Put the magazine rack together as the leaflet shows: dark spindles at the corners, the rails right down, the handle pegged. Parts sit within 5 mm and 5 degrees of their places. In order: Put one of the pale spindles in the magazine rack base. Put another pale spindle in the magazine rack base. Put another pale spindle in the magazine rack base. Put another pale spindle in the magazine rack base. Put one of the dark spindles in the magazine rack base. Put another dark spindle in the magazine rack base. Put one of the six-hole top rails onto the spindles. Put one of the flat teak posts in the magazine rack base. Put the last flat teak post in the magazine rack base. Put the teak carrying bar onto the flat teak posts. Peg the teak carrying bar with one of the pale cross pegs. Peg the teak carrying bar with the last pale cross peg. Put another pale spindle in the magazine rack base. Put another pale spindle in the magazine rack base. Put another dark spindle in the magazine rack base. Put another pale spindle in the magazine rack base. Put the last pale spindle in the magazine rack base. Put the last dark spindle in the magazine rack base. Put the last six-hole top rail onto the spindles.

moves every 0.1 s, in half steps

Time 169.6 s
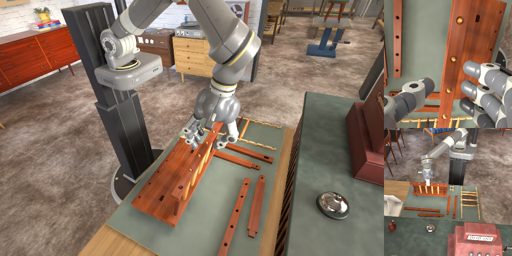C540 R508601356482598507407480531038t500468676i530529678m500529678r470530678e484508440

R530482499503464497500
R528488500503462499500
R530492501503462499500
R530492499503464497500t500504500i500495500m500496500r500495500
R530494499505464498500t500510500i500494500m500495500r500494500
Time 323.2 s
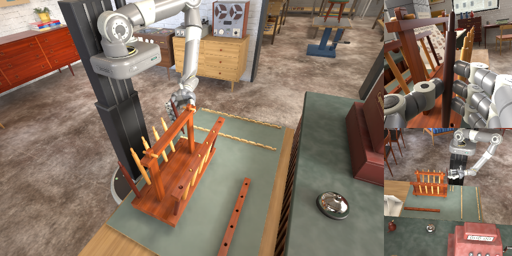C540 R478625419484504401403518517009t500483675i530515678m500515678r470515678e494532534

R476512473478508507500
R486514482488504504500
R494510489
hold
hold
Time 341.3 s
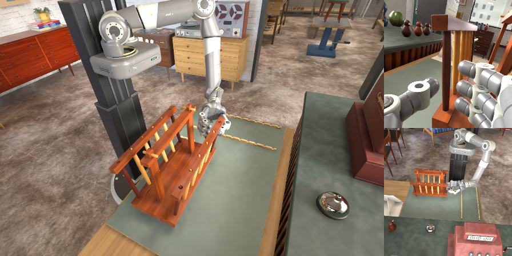C540 R516634406491506401402484508024t500475676i530522678m500523678r470522678e509536502

hold
hold
R499500497
R499502491
R499502480
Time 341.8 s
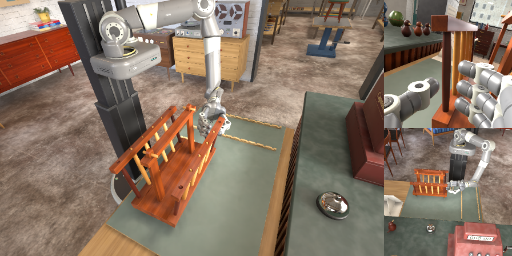C540 R516634405491506401402484508024t500475676i530522678m500523678r470522678e509536502

R496502471
R497502464
R497502469
R498500478t500504500i500496500m500496500r500496500
R499500487t500505500i500495500m500495500r500495500
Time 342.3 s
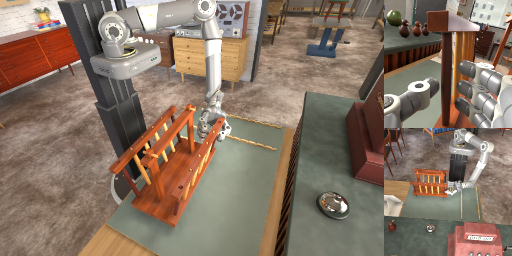C540 R515635397491506401402484508023t500476676i530522678m500522678r470522678e510538497

Rt500505500i500495500m500495500r500495500
Rt500505500i500495500m500495500r500495500
Rt500505500i500495500m500495500r500495500
Rt500500499i500495500m500495500r500499500
R498500499500498500500i500498500m500500499
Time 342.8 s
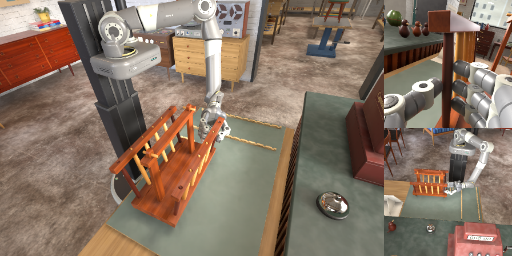C540 R515635396491506401402484508013t500480677i530515678m500516679r470516679e510538497

R498500499503492499500t500512495i500496498m500494497r500494497
R498500499503486499500t500524490i500491496m500490496r500488496
R496498499503480499500t500531485i500487494m500485494r500484494
R496498500505474498500t500529486i500486494
R496498500505474498500t500527486
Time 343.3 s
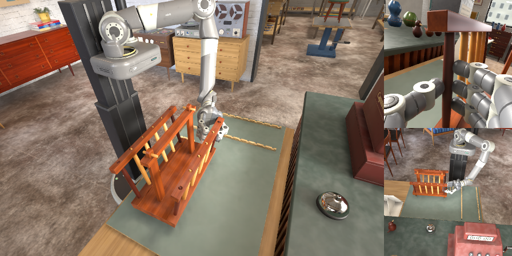C540 R515635396507509401401485492009t500483675i530514678m500515678r470515678e509537501

R496498500503476499500i500485493m500484493r500484493
R496500500503480499500
R496500500503486499500
hold
hold
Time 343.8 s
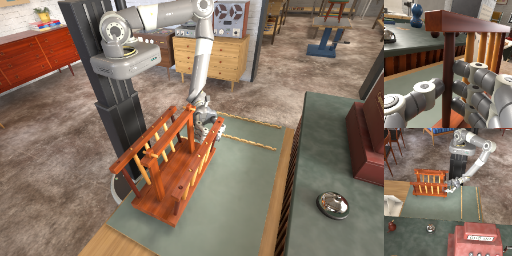C540 R514635396523511403404487476009t500483675i530514678m500515678r470515678e508539506

hold
Rt500514494i500492497m500492497r500492497
R500502500t500499500i500500501m500499500r500499500
Rt500499500i500501500m500501500r500501500
Rt500498500i500503500m500503500r500503500
Rt500497500i500504500m500504500r500504500
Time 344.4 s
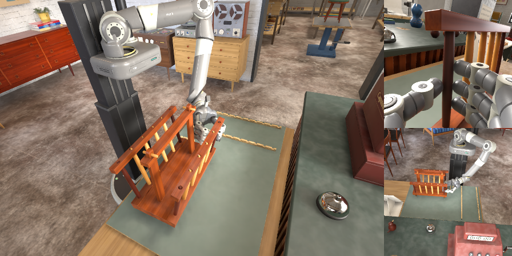C540 R514635396522511403404487476014t500480675i530517678m500517678r470518678e508539506

R499500502t500495500i500506500m500506500r500506500
R495498513t500495500
R492496527t500497500
R488494547m500501500r500501500e491488524
R486492563i500501500
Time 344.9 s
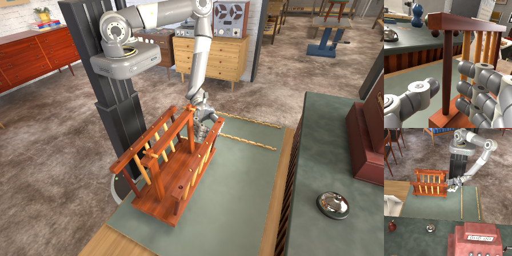C540 R512634404522511403404487476024t500476676i530522678m500523678r470523678e506537510

R484490575
R482490579
R485494561
R491496535
R497500514
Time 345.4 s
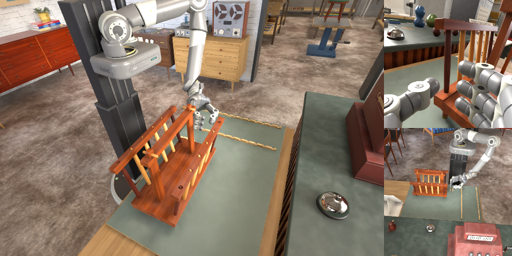C540 R508632420523511403404487476024t500476676i530522678m500523678r470523678e501532521

hold
R500500500
hold
R500498500
R501486496502498501500
R505468491504496500500
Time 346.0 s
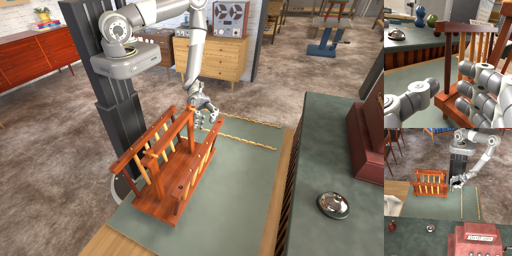C540 R509630420523512403404487475024t500476676i530522678m500523678r470523678e501531522

R512444479513494501500e493414463
R520424469518490503500e481378454
R522424466522486504500e468372449
R520432469524486505500e461376435
R520438469523486507500e452378424
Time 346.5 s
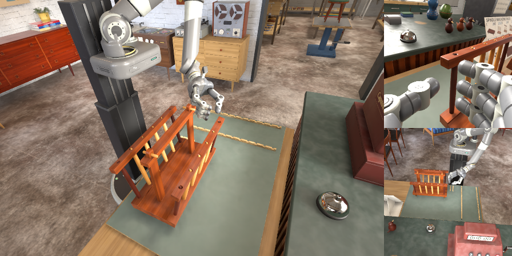C540 R515612412533531411408489463024t500476676i530522678m500523678r470523678e494501509

R523438468521484508500e440380417
R525438469521484508500e424386415
R529436469522484509500e409394420
R531434469522482509500e400404427
R534432468522480509500e394416435
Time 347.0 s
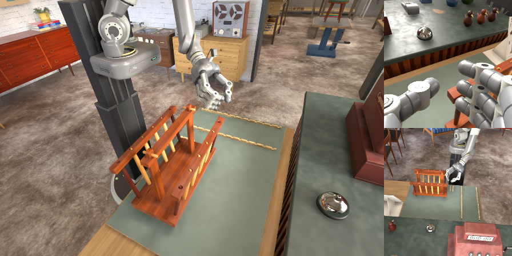C540 R523595404542551425416491447024t500476676i530522678m500523678r470523678e472470487

R539428466522476511500
R544422464521474512500
R549424468520472514500
R549430474518470514500
R542444480515472510500
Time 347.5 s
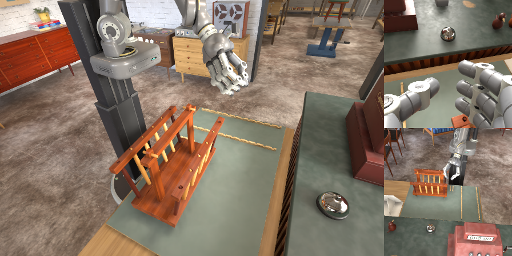C540 R536575396551568448434493425024t500476676i530523678m500523678r470523678e448457476

R536454484512476509500
R530462488510478508500
R527470496509480505500
R523474496506480502500e484498470
R522476498506480502500e491500479
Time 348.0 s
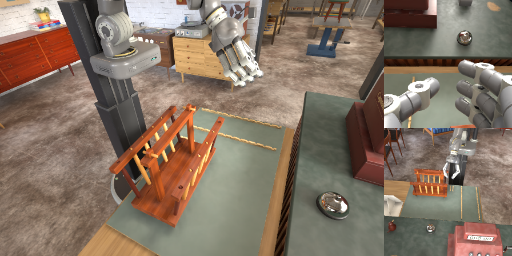C540 R543567393556575464451495413024t500476676i530523678m500523678r470523678e442456468

R528476505506476502500e494502476
R531476508506468500500e495504470
R528482511507464498500e496506466
R525488514506464496500e497506464
R518496520505464493500
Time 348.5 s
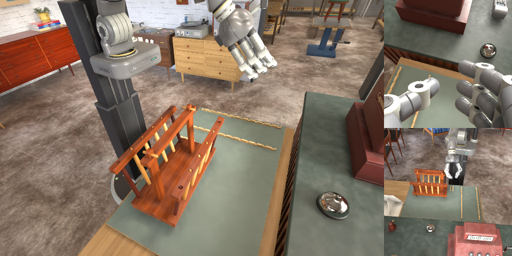C540 R551562397564576487480500402024t500476676i530523678m500523678r470523678e441457460

R513502527505464491500
R510506530507464488500
R505512530508466486500
R501516530510466487500
R498520533510466487500
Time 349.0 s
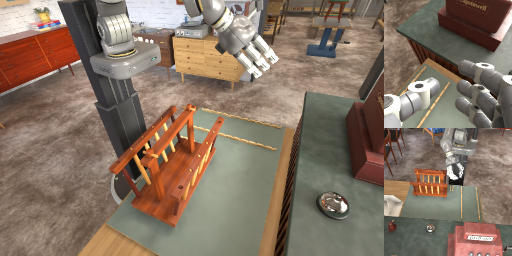C540 R553564406572568514514506401024t500476676i530523678m500523678r470523678e441460450

R495522535510468485500
R492522538511468483500
R490522537513468484500
R488524536515470484500
R488526536515470482500
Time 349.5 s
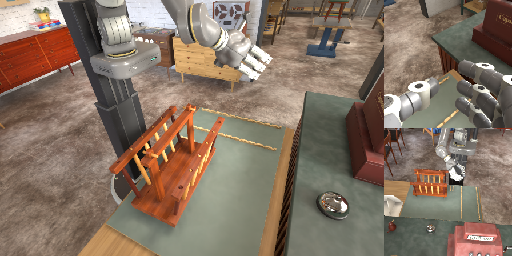C540 R551569417574553542543511410024t500476676i530523678m500523678r470523678e443466438

R486524535515470482500
R486522535515470482500
R484522535517470485500
R485522533518470486500
R488518532519470484500
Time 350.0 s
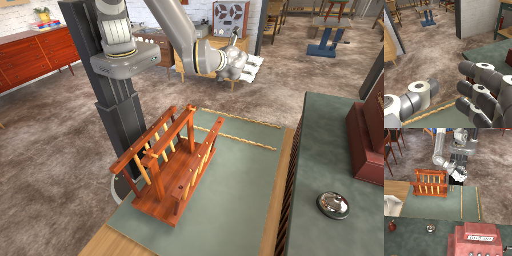C540 R547574427565533569568514428024t500476676i530523678m500523678r470523678e446478421

R487516534519472484500
R486514535520472486500
R489508539520472486500
R491502539518474488500
R498490533514482492500
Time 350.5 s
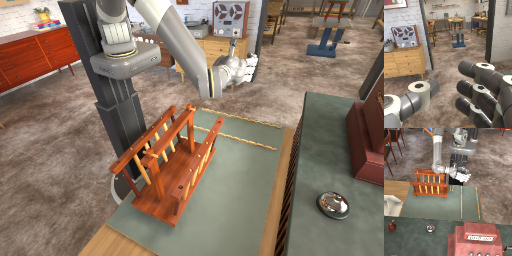C540 R543575438548512587586515450024t500476676i530522678m500523678r470523678e449493408

R504480523508490495500
R503484514
R502494505
hold
hold
hold
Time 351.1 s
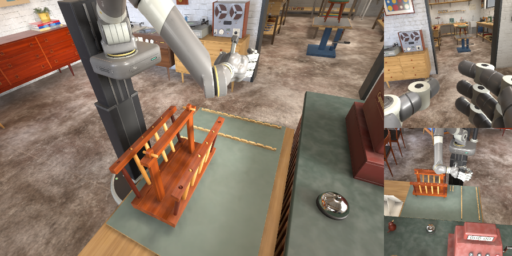C540 R544572440546509588587514453024t500476676i530523678m500523678r470523678e450494407

B499500497
B496500489
B493500478
R496498499 B490500468
B487500459
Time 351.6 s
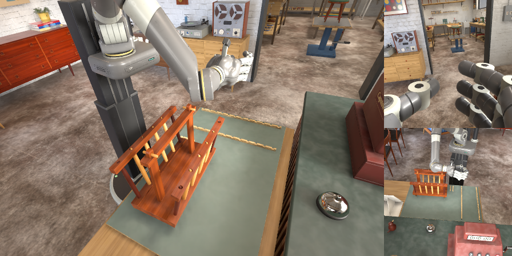C540 R537572431553509585583514447024t500476676i530523678m500523678r470523678e443494406

R499500497 B485501451
R498500499 B483501443
B480501438
B478501432
B477502427
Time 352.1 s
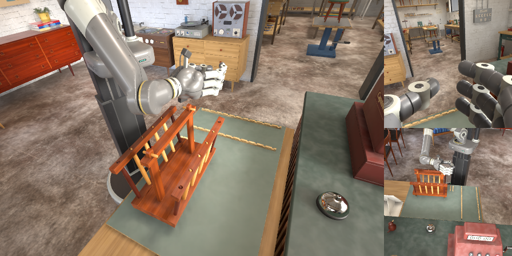C540 R511572408571509570568514428024t500476676i530523678m500523678r470523678e415495406

R498500499 B476502424
B475502424
B475502424
B475502424
B476502426
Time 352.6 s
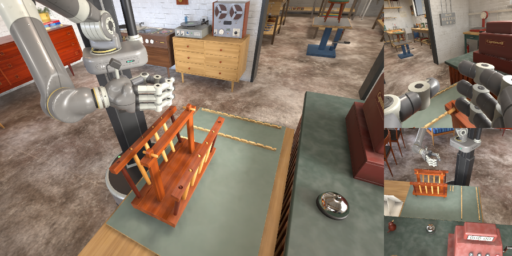C540 R471572388589509545544514411024t500476676i530523678m500523678r470523678e380495415

B477502429
B479501435
B481501441
B483501446
B486501454
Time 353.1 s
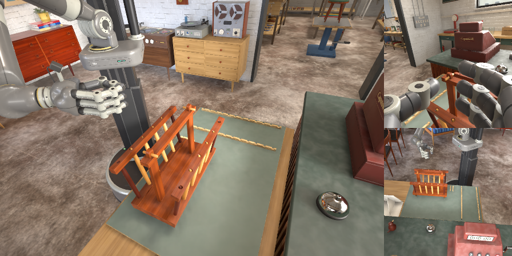C540 R438572382597509523522514403024t500476676i530523678m500523678r470523678e354495430

R502500501 B489501463
R504500500 B491501473
B494501482
R504500501500498500500 B498501492
B505500494
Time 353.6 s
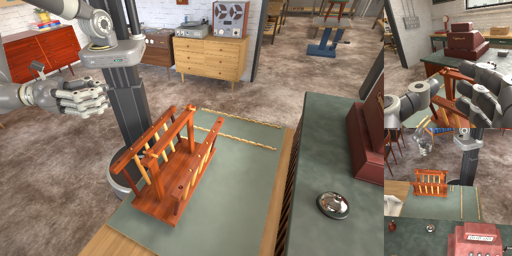C540 R427572381598509516515514402024t500476676i530522678m500523678r470523678e345495437

B515500488
B528500478
R496502494 B539499467
B549498458
B555498455
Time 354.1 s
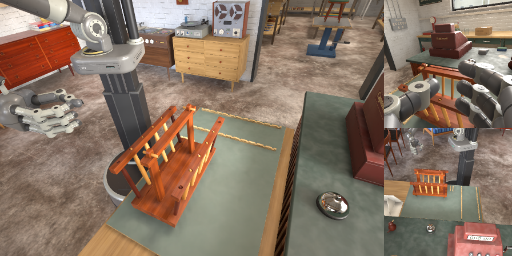C540 R411572357599509506504514401024t500476676i530523678m500523678r470523678e337495423

R498500499 B560498453
B562497451
B561497451
B557497455
B551498460
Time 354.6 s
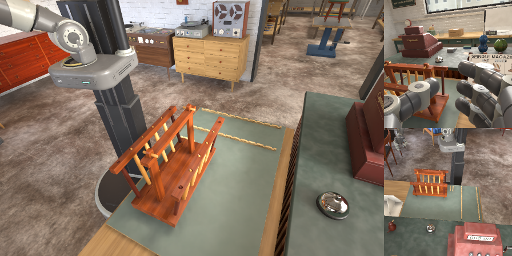C540 R380572321599509488486515402024t500476676i530523678m500523678r470523678e319495400

B543498467
B533499475
R501498503 B521499485
hold
R505498504 B502500506
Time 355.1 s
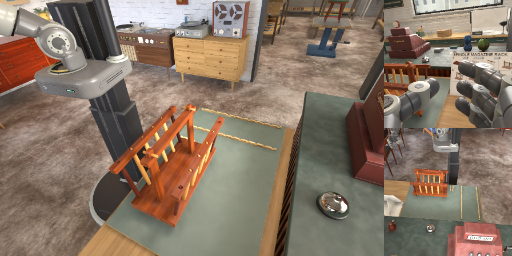C540 R366572309598509481480515403024t500476676i530523678m500523678r470523678e309495390

B503500518
B506500530
R501502496 B509500541
B511500550
B512500558
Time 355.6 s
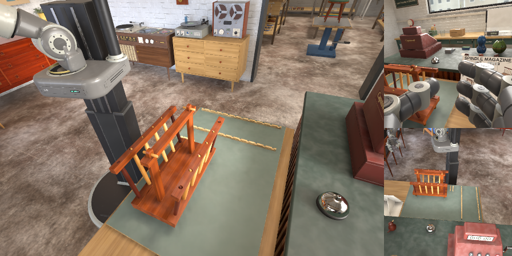C540 R388572305599509496494514401024t500476676i530523678m500523678r470523678e317495379

R503500499 B514500565
B515501571
B516501575
B516501575
B516501575
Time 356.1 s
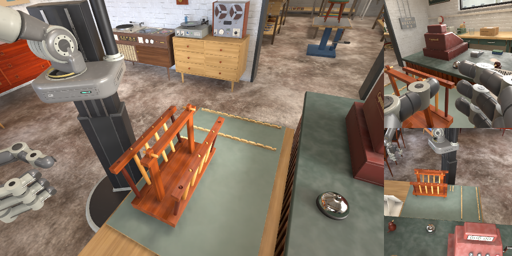C540 R429572307597509524522514404024t500476676i530523678m500523678r470523678e340495358

B516501574
B516501569
B514501564
B512500557
B510500547
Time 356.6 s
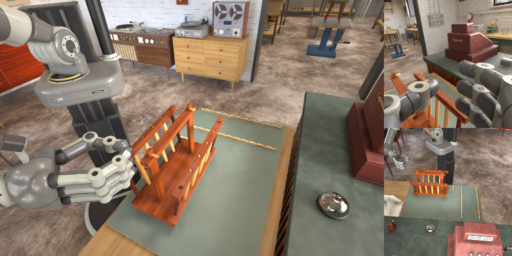C540 R463572317588509547545514412024t500476676i530523678m500523678r470523678e366495345

B508500537
R496500499 B506500526
B503500514
R496498499
hold
